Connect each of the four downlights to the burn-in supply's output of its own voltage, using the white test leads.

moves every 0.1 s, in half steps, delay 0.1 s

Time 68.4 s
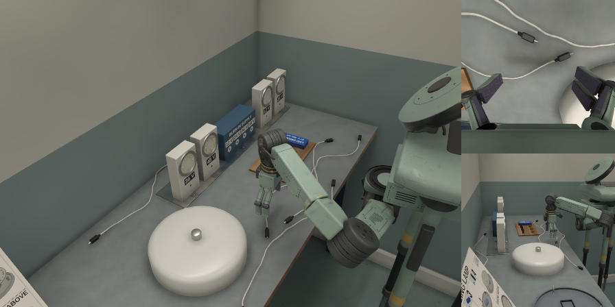C537 R526723477500600500453500412120e569685401

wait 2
R501502504502500498500
R506504513506498497500
R509504521511498495500e500504498
R514506530515498494500e502502496
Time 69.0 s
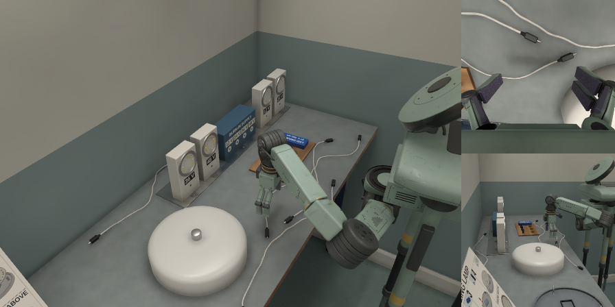C537 R527723479501600503453503412120e568686400

R520506537519496490500e502506496
R523506545524492487500e501512494
R528504554528492483500e501514492
R531498562532490482500e501514492
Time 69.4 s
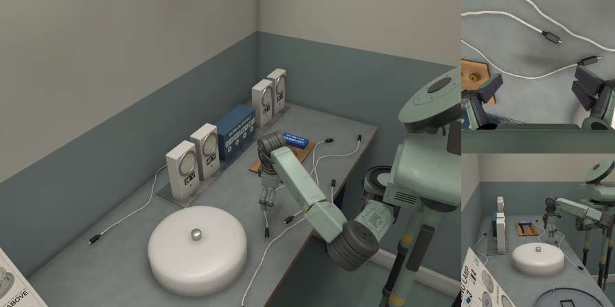C537 R531724485507599515457516411120e568687400

R536492567537488478500e501518490
R537484573540484473500e501522488
R539474577542480469500e501522490
R538462579545478463500e501526488
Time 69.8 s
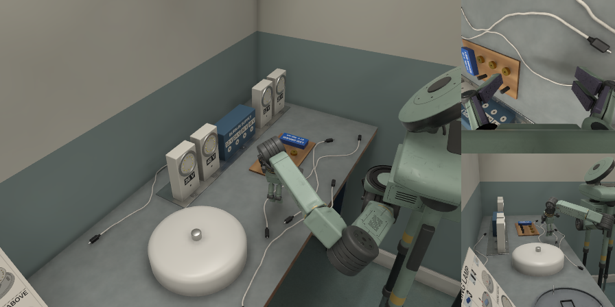C537 R539722501521588543472548417120e568690398

R535450579547476460500e501526488
R529438578548472454500e501528488
R519426573549468448500e501532488
R508414565548464441500e504534486
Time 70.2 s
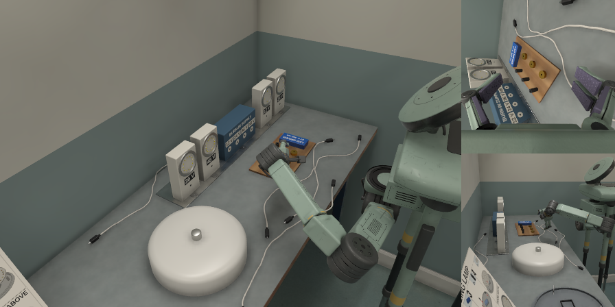C537 R545713516532565569500573432120e568694397

R493406558548462435500e504536486
R474404547547460429500e503536488
R456406533546460423500e503538488
R435410518543458415500e506542485
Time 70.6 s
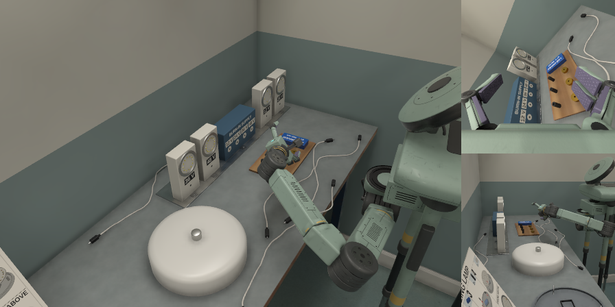C537 R543692529528517594556577469120e569700394

R417422500542458408500e508542487
R409434483540460404500e512544485
R410446463538466404500e518544484
R424456446536472408500e529542479
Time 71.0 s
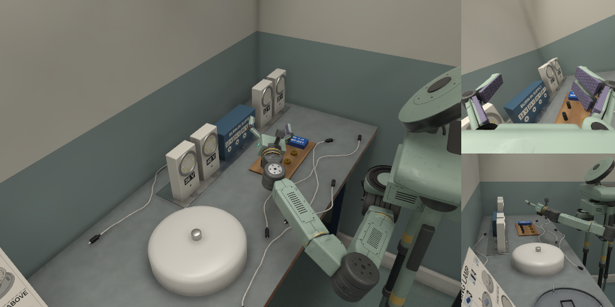C537 R529678529503484599593537503120e571707392

R438462434535480412500e537540476
R454470430535486416500e541540477
R463480429536490418500
R468492430535492416500
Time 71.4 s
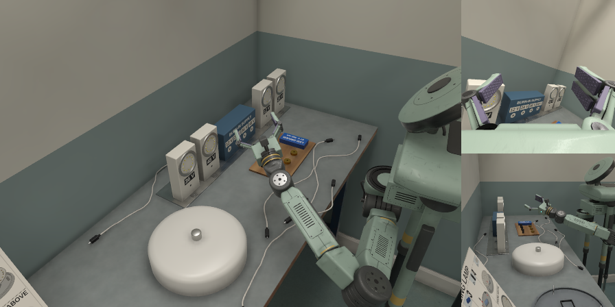C537 R514670515468468589591462519120e578715387

R466510433534494407500e545526481
R458530434536494392500
R455548442535494383500
R456556448533488383500e530480490
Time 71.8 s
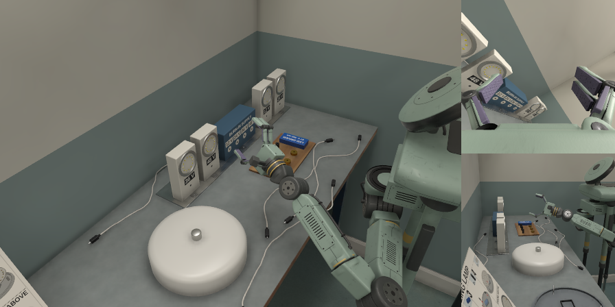C537 R507673501444479580542409505120e587721383

R465556453530484391500
R475556455529478399500
R483556458528474405500e512460499
R491552461525470410500e504460502
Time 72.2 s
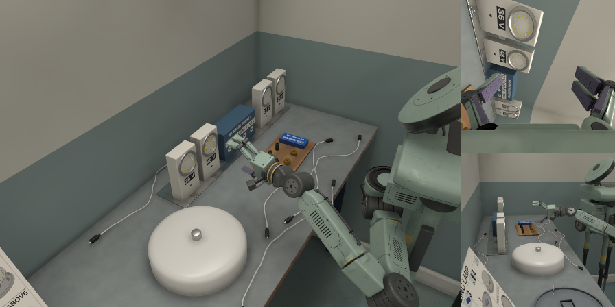C537 R500685491431512571467407484120e592715382

R493548463524464418500e495462505
R495542463522460424500e493456507
R498536464521458432500e493456509
R503530462520454436500e493454511
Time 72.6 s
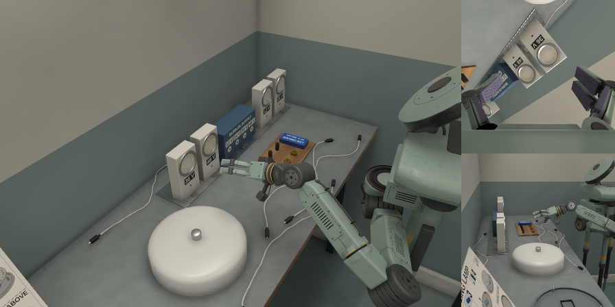C537 R499694483430542557430443456120e592708383

R507526463518450440500e490454513
R508520465515450445500e488454515
R512516465514448451500e488456515
R518514468514448455500e488462515
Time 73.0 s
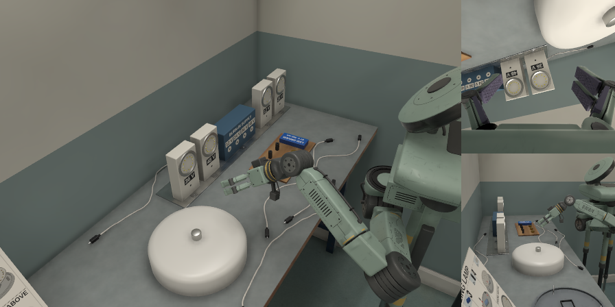C537 R500700476435564540435480427120e590699385

R521512474511448459500e484464516
R522512487509452461500e473466521
R522514503504458464500e461468525
R522520521502466468500e448474532
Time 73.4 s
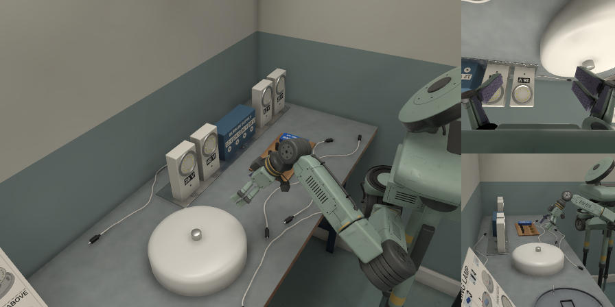C537 R505702471444579524463502407120e587692388

R520524537498476471500e437482537
R518526547495484475500e437486538
R516524546494490481500e441490537
R515520542494492485500e447492536
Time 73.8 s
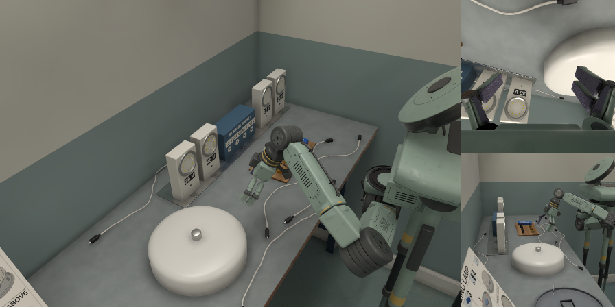C537 R508706478456588515478506403120e575688395

R516514536494492487500e454494533
R514514532494492487500e460494531
R513512528495494489500e466496528
R513510524495496491500e473496525
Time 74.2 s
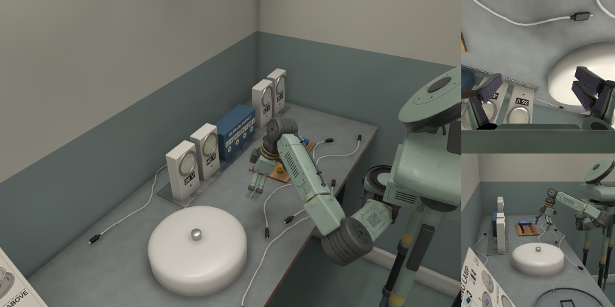C537 R512710486465593508485503401120e566686402

R512506520497496494500e477498519
R508504515497496496500e482498516
R505504511e486500512
R503502506498498498500
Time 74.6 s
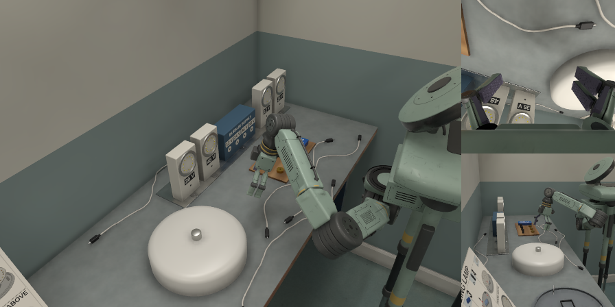C537 R514711490469595504488501401120e561685407

hold
hold
R500502500
hold
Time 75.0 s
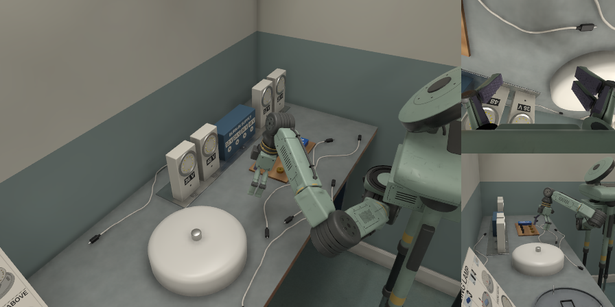C537 R514712490469595504489500401120e560685408

hold
R503504492500496500460
R504508484500490500460
R504510480500480500460
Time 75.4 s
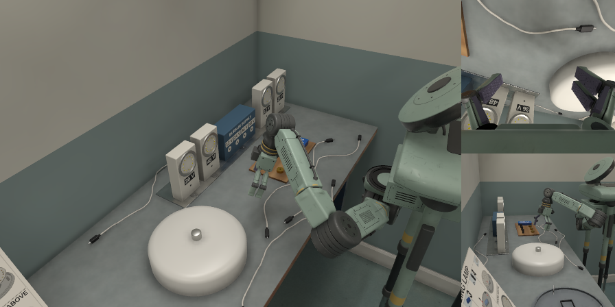C537 R515712490469595503491500400119e560685407

R506510481500470500460
R506510481498464500460
R506510481498462500460
R506510481500460500460e504492500
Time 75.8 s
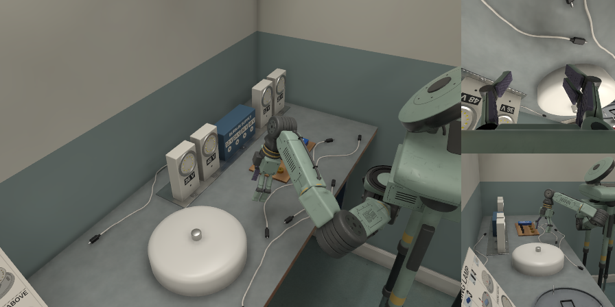C537 R516714486469595497509500400094e562684406

R506510481500460500460e500498500
R505510478500460500460e496502501
R506510481500462500460
R506512481500460500468e500498502
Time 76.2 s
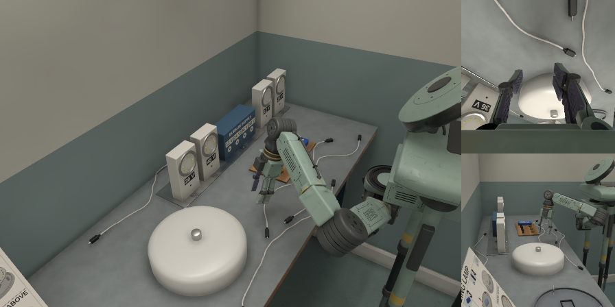C537 R517717481471595488540500408053e563682406

R506512481500460500500e498502502
R506512481500460500500
R507510479500460500500e498500502
R507510479500460500500e498500502
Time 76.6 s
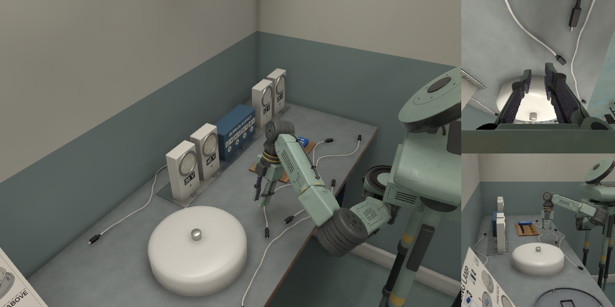C537 R518719478475595481562500421025e563682407

R506510481500460498500e500498502
R506510481500462498500e498504502
R506510481500462500500e500502500
R506512481500460500500e504496499
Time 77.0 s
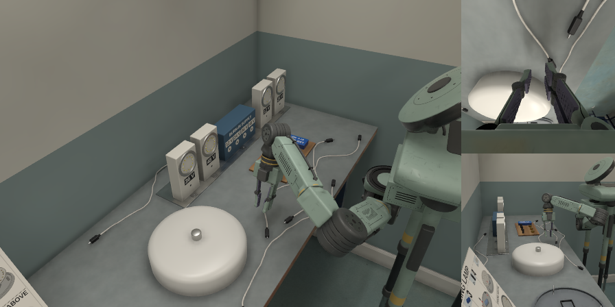C537 R520721473483595475583500444025e563682407

R507510479498460500500e500502498
R507510479500460500500e498506498
R506512481500460500500
R506512481500462500500
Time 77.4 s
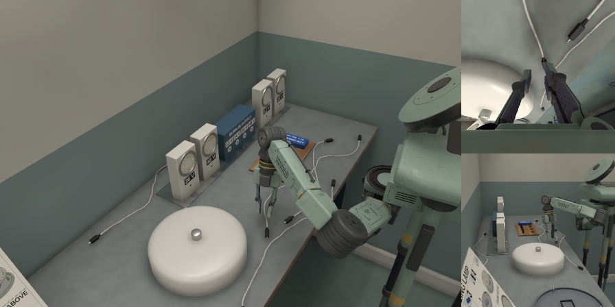C537 R521723469490595471594500467025e563683406

R508510481500466500500e503508494
R506510481500474500500e501516490
R506510481500482500500
R504508486500490500500
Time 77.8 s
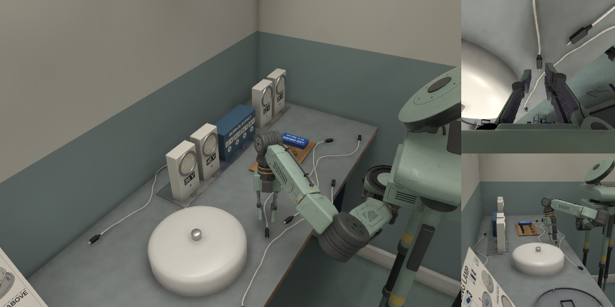C537 R522726465497595469600500492025e564684405

hold
hold
hold
R500506502e504492502
R500516502e508488501
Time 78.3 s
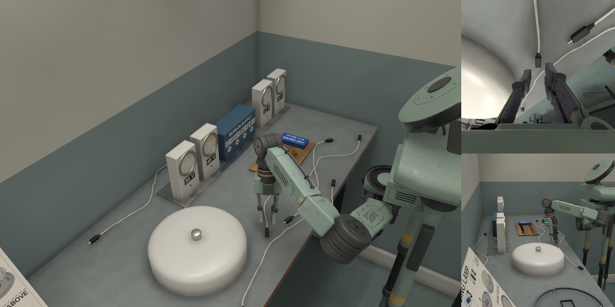C537 R523726464498595469600500495025e565685404

R500528500
R500536500
R500540500e502500498
R500540500e504498499
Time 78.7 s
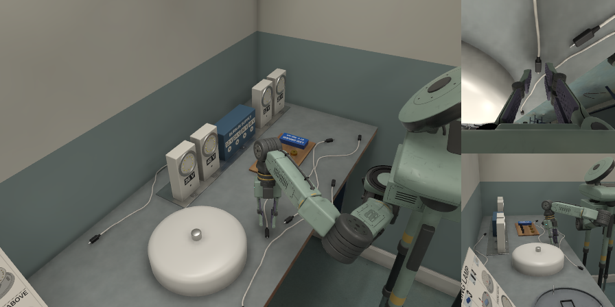C537 R523730464498595469600500495025e565685403

R500532500500500500500e500504498
R500522500e498508498
R500510500
R502504500
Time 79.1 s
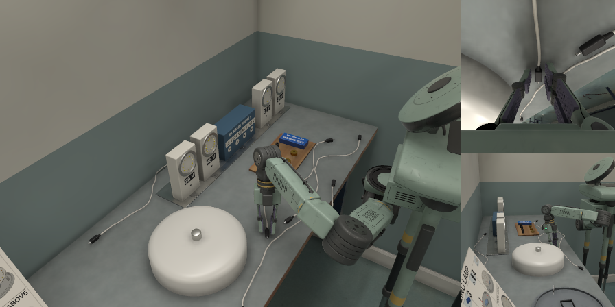C537 R523738464499595469600500495025e566685403

hold
hold
R500502500500500500475
hold
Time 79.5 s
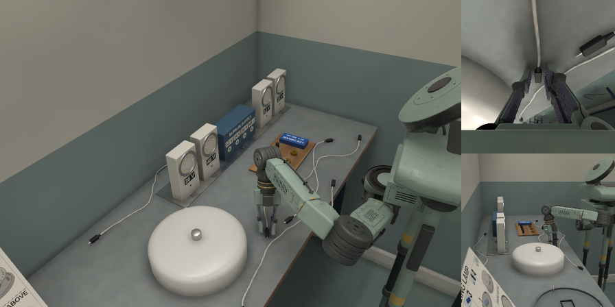C537 R523738464498595469600500495025e566685403

hold
hold
hold
hold
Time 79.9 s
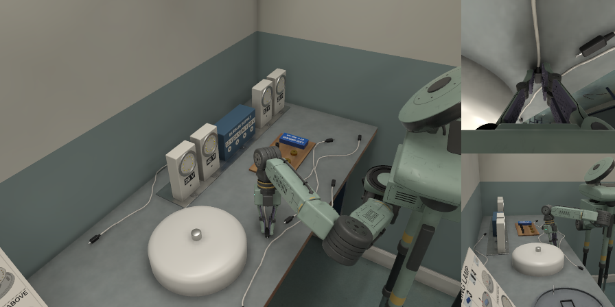C537 R523739464499595469600500495014e566685403

hold
hold
hold
hold
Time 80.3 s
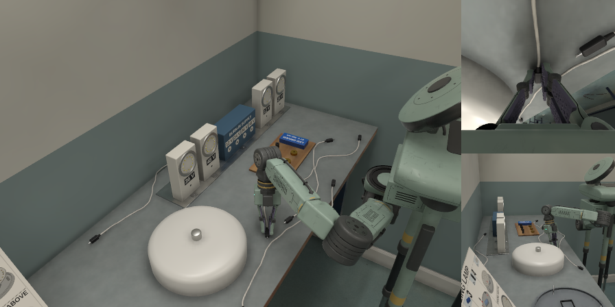C537 R523739464499595469600500495013e566685403

R500486500
R500468502500502500500
R497448506500510500500e493498507
R492436513500520500500
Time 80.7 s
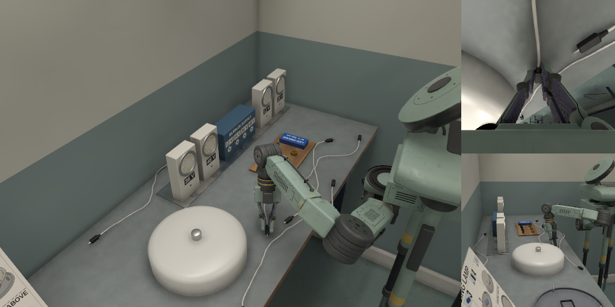C537 R523734464498595469600500494013e566684403

R490442519500530500500
R487454525498536500500
R484466532498538500500
R481476536500536500500
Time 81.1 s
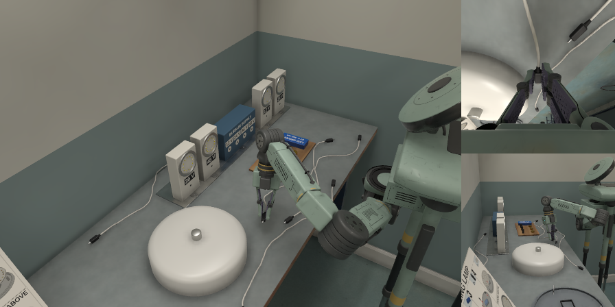C537 R521724468492595470597500475013e563683406

R481482540500538500500
R481488542500538500500e477500521
R481494542500538500500e485490520
R479498542500538500500e485492520
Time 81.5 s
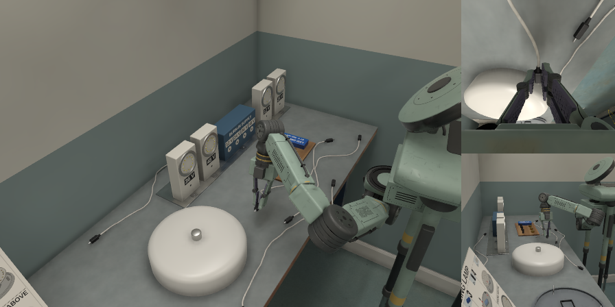C537 R516720477484595473585499448013e558683410

R478500544502538500500e479502520
R478502546502538500500
R478500544500538502500
R480500544500538502500
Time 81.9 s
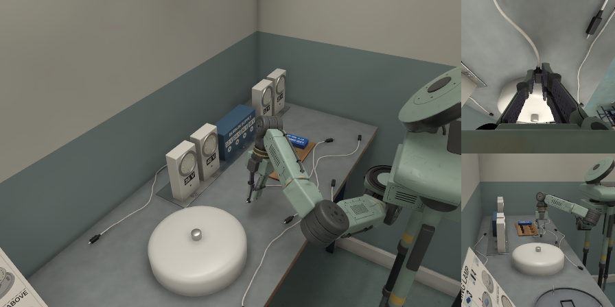C537 R512720486478595479568500427013e554683415

R480500544500538500500
R478502544502538500500
R478502544502536500500
R480500544500536500500e481508520
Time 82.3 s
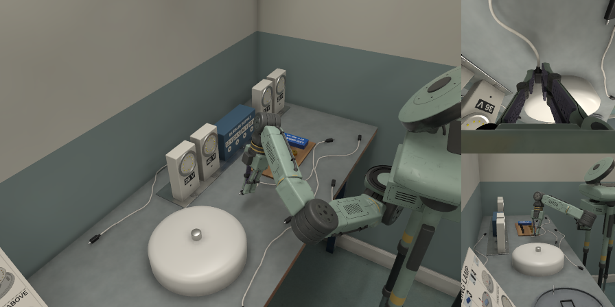C537 R508720495473595486546500411013e549686419

R480500544500538500500e483508520
R480500544500538500500
R480500544502538500500
R478500544502538502500
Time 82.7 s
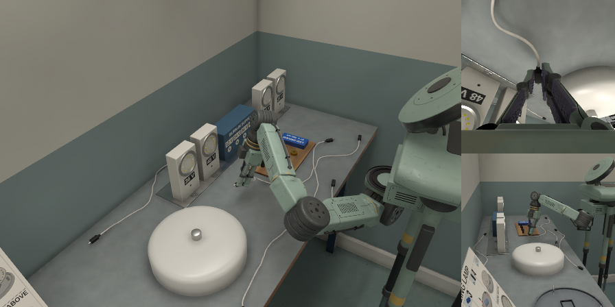C537 R504720504470595493520499402013e545688424

R478500544500538502500
R481502542500536500500
R480504544500538500500e483512522
R478504544502538500500e485510520
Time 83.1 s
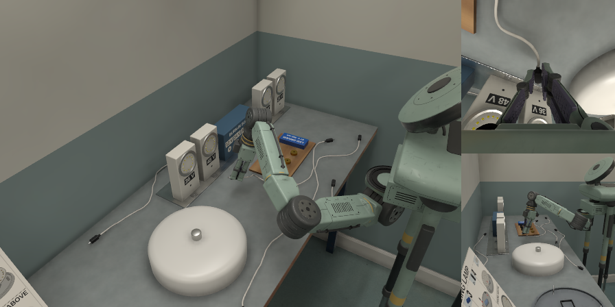C537 R499720513470595502493500400013e540691429

R477504541500538500500
R477506539500538500500
R475510539500538502500
R473514539502536502500
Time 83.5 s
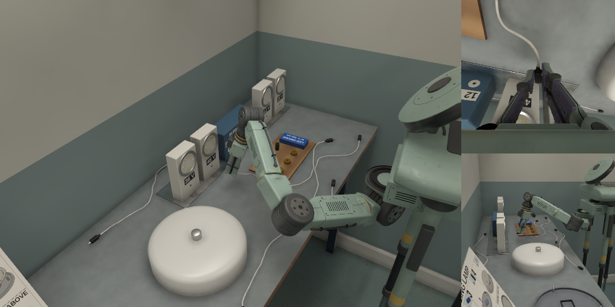C537 R494721522472595510466500406013e537694434

R467520542502534500500
R461526541500530500500
R463528536500520500500e486514529
R471524525
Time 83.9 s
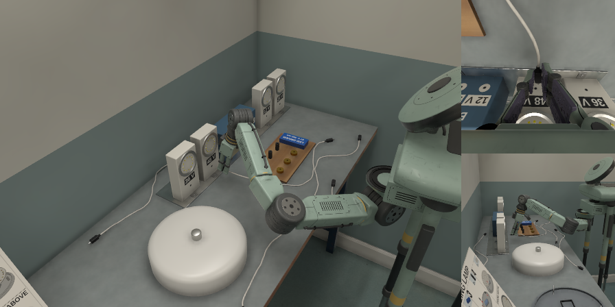C537 R487726530475595516445500416013e533699440

R482512512
hold
hold
hold
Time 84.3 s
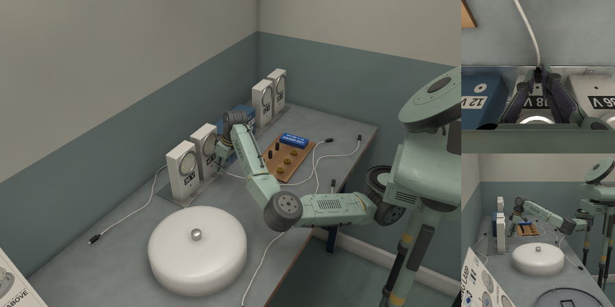C537 R484728533475595517444500417013e532700443

hold
R496500503
R493500509
R491500511
R491500507500500502500
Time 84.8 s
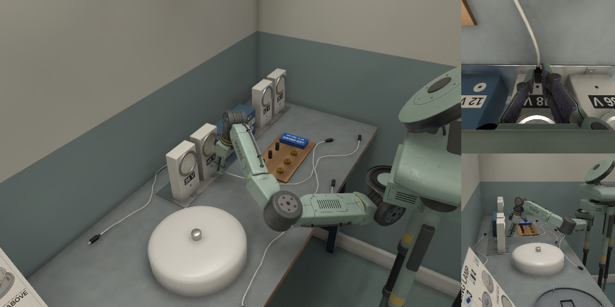C537 R484728534475595517444500417013e531700444

R491500507
R491500507502500502500
R487500508
R483500510504500502500
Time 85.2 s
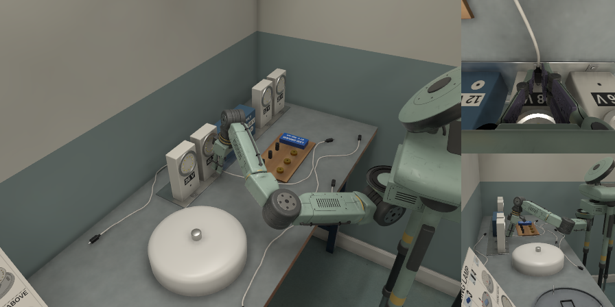C537 R482728535474595517444499417013e531700446

R480502512503500504500
R478504513
R480504512503500506500
hold
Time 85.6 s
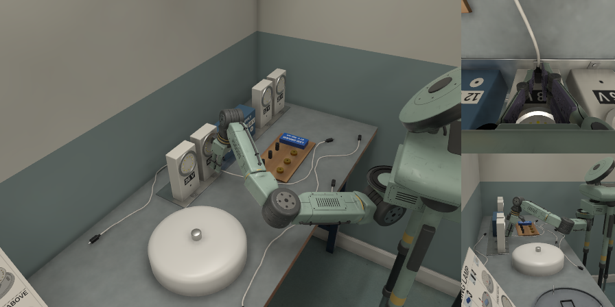C537 R480728536474595517444500417013e530701448

R485504510
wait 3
R485504510505500507500
hold
hold
R493502505504498502500
R500500500502498500500
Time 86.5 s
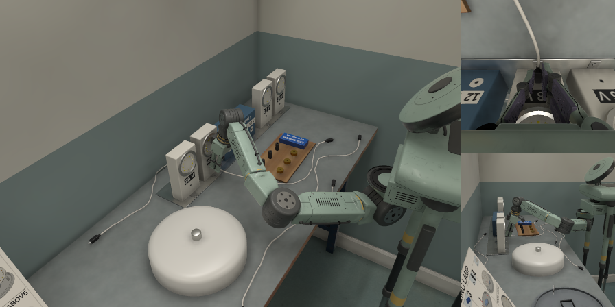C537 R480728536474595517443499418013e530701448

R502500498
R502500498500500500500
R502500500
hold
R502500500500500500512
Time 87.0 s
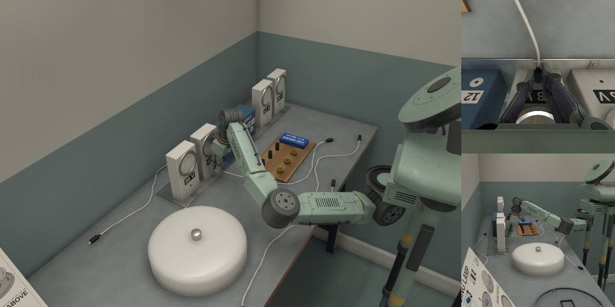C537 R480728536474595517444500417013e530701447

hold
R500500500
hold
R500498500
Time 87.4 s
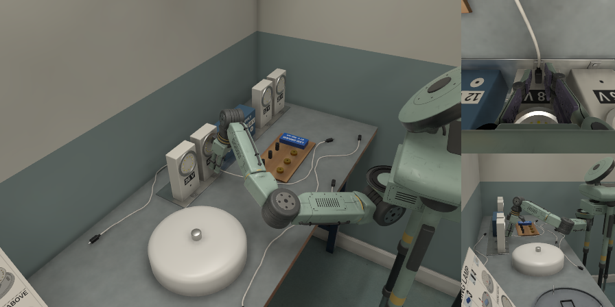C537 R481728536474595517444500417025e530701447

R511490493e505488491
R524480487
R548470486500504500500
R569466493500508498500
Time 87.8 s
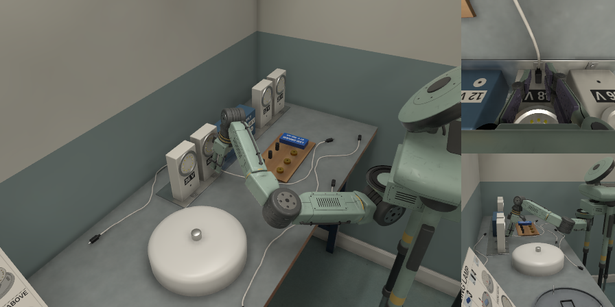C537 R483726534474595517444500417025e531699445

R582472506500520498500
R584482519500530500500e505494491
R577492528500538500500e500498500
R568496533500540498500
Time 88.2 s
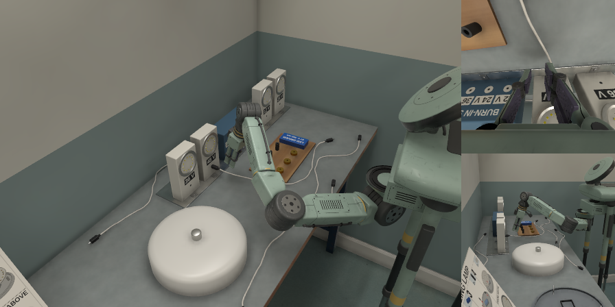C537 R498720535476595521434500425025e533698442

R562498534500540498500
R562500536500538498500
R560500536500538500500
R560500534500538500500e493504521
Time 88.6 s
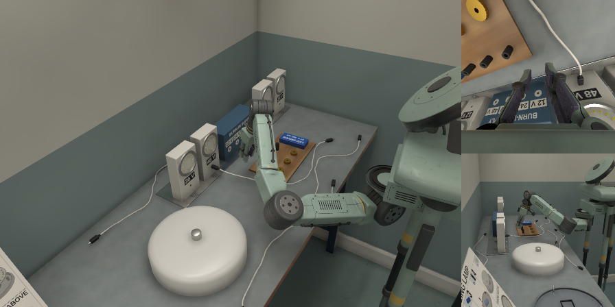C537 R512720542483595526416500446025e532699444

R562502534500540498500
R560500534500538498500
R562500536500540500500
R560500534500538500500
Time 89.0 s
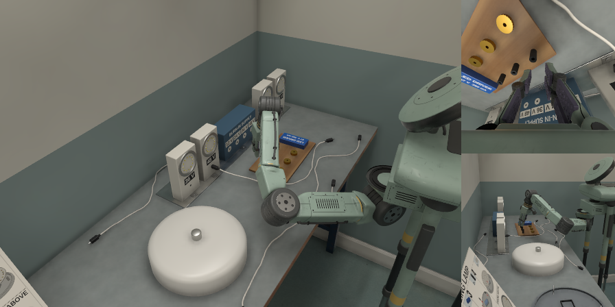C537 R525720549491595530404500472025e530701449

R560500534500538500500e494502535
R560500534500538500500
R560500534500538500500
R562500534500540498500
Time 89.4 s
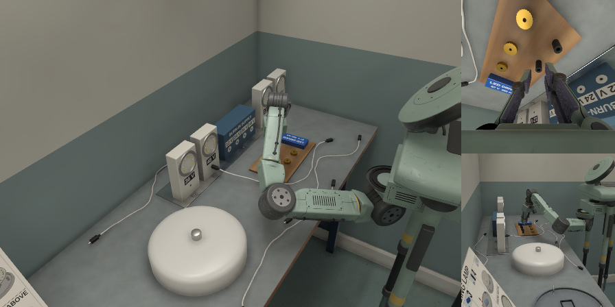C537 R537720556499595531400499498025e528702456

R560500534500538498500
R560500534500538500500e497502544
R560500534500538500500e498500546
R560500534500538500500e500500550
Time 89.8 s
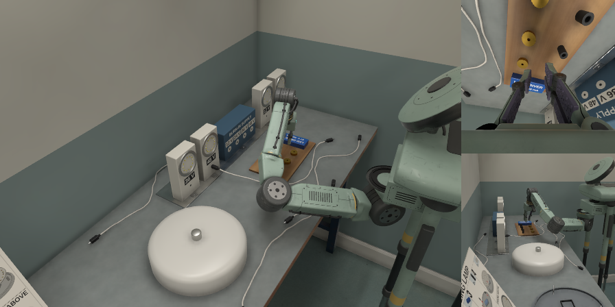C537 R550720563508595530404500526025e527703466

R560500534500538498500
R560500534500538500500
R561500532500538500500
R561500532500538500500
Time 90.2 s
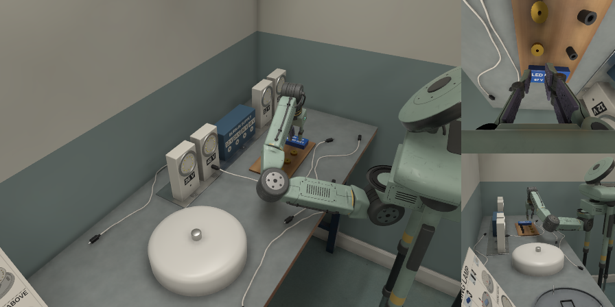C537 R562720570516595526414500552025e527703478

R561500532500538500500
R560500534500538500500e513498558
R560500534500538498500e515496556
R560502534500538498500
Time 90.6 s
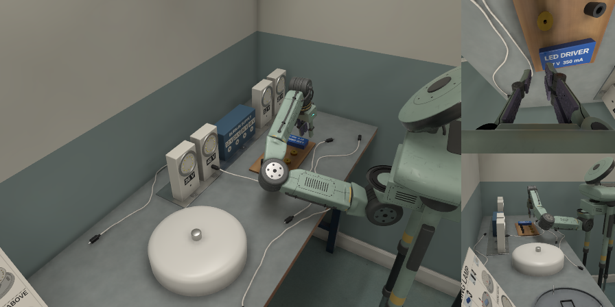C537 R575720577522595521432500573025e530704491

R561504532502538500500
R562506534502538500500
R566514536500534500500
R568522537500528500500
